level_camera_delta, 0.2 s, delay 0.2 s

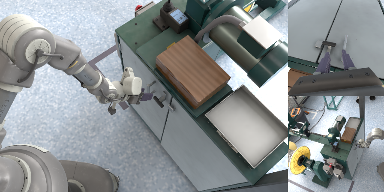R 1 938 401, 61 74 27, -69 34 64, 38. Camera 1316, 0 92 39, 100 0 0

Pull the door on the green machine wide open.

R511511523516518531500
